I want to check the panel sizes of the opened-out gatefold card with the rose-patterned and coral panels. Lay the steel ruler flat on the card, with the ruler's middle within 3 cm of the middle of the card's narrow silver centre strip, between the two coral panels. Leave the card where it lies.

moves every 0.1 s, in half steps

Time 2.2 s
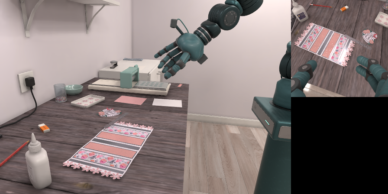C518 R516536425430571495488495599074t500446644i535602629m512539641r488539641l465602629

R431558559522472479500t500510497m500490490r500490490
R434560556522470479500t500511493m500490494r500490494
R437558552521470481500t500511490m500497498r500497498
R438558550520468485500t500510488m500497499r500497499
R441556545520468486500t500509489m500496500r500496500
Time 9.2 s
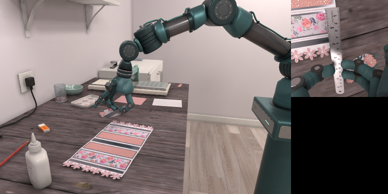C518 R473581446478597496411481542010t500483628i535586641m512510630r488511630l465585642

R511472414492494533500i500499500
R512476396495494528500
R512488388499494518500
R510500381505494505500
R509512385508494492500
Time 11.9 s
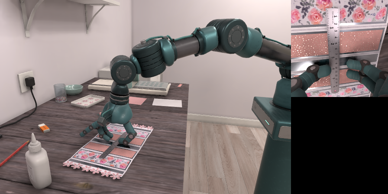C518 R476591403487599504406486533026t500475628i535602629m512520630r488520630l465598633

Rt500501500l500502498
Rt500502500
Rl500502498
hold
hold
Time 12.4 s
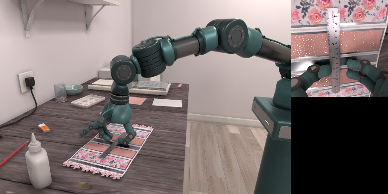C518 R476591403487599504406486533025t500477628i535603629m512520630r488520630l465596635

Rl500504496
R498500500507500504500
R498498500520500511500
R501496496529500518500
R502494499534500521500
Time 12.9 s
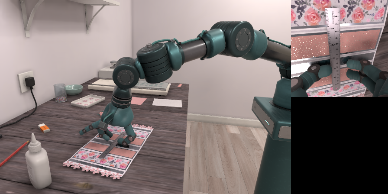C518 R476591403481597515408477531025t500477628i535603629m512520630r488520630l465595636

R504494499529500518500
hold
hold
hold
R500500500502500500500
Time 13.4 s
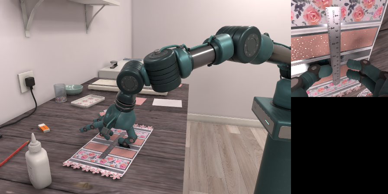C518 R476590403474593527410467527024t500478628i535603629m512520630r488520630l465595636

R500498500t500498500m500502500r500502500
R500490500t500493500m500505500r500506500
R500476500500500502500t500490501m500509500r500509500
R501460502493498502500t500488501m500511501r500511501
R505448505484498504500t500488506m500512506r500512506
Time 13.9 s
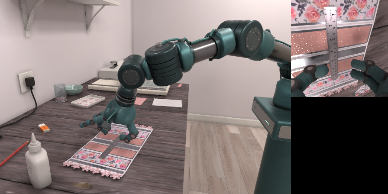C518 R476584403472593524410466527042t500469629i535603629m512529631r488530631l465595636

R516434510478496507500t500487510m500511509r500512510
R528426511473496508500t500490511m500510511r500506509
R539420516471494507500t500494507r500505506
R550422521469494507500t500497504r500502504
R560428524471494507500m500500501r500502502
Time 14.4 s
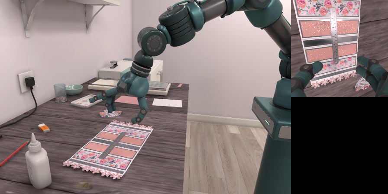C518 R485566406465594502411466531065t500458640i535603629m512541643r488541642l465595636

R565434527473496508500
R562446524478496505500
R552456522483498504500
R533476515489498501500t500500499
hold
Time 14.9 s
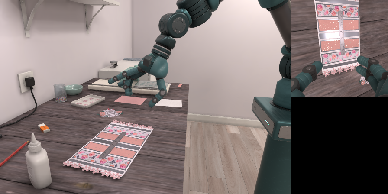C518 R498555410460591487412467534066t500457641i535603629m512541643r488541643l465595636

R502500500
hold
hold
hold
hold
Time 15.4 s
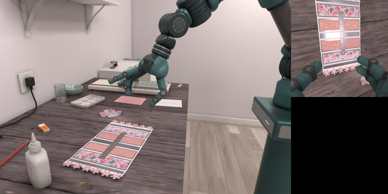C518 R497555410461591487412467534066t500457640i535603629m512541643r488541643l465595636

hold
hold
hold
hold
hold
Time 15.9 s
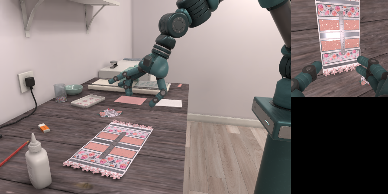C518 R497555410461591487412467534066t500457640i535603629m512541643r488541643l465595636

done
